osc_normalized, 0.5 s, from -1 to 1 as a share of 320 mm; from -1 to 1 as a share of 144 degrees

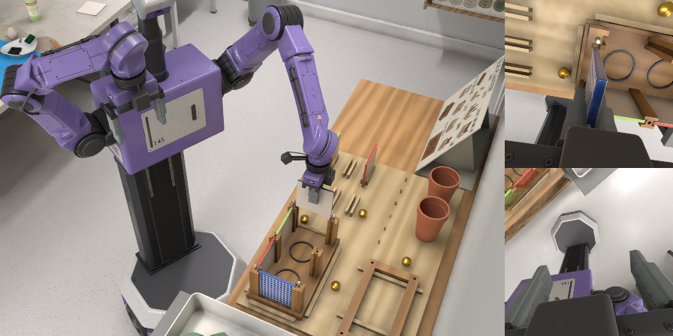R 374 -200 601, 0 0 -100, 0 -100 0, 94. L 505 217 209, 0 0 -100, 47 -88 0, 11. Base. Camera 1305 -550 1454, -57 40 -72, 58 81 -1

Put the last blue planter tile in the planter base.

[0.000, 0.000, 0.000, 0.000, 0.000, 0.000, -1.00, 0.001, -0.001, -0.029, 0.000, 0.000, 0.000, 1.00, 0.000, 0.000, 0.000]
